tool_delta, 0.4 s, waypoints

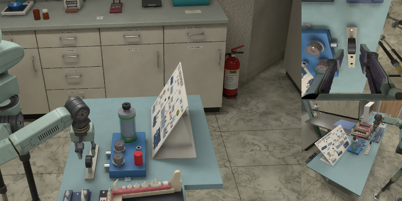R -282 962 1261, -1 97 25, -100 0 -2, 38. Base. Camera 1090, -2 50 86, 100 3 0

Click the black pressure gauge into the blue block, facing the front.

R500500558
